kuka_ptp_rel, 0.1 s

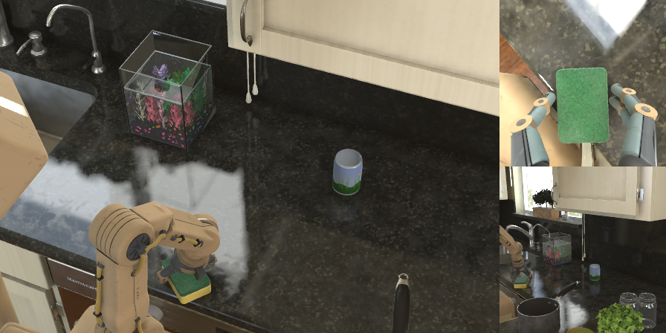R joints 17 -2 142 30 44 -23, 289 26 938, 26 34 -90, 79 -61 -1, 74, tips 0 -45 122, 10 44 123, -10 43 123. Torso joints 418. Camera -557 -510 2223, 64 29 -71, 40 -91 -2

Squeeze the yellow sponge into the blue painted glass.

PTP_REL {A1 0.03, A2 0.12, A3 -0.04, A4 0.07, A5 -0.05, A6 -0.08}
GRIP(67.0)
SET_thumb({thumb_x 0.0, thumb_y 6.7, thumb_z 0.5})
SET_index({index_x 0.0, index_y -4.4, index_z 0.5})
SET_middle({middle_x 0.0, middle_y -5.8, middle_z 0.1})
